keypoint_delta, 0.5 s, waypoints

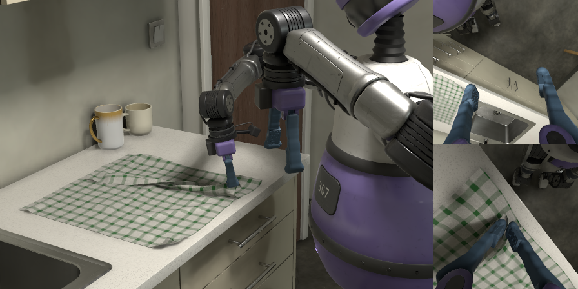R 22 721 1665, 17 99 1, 7 0 -100, 2. L 101 435 1116, 0 100 0, 23 0 -97, 100. Camera 763, -1 35 94, 100 2 0

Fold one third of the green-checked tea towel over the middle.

R497485493500500504500500495 L500500500
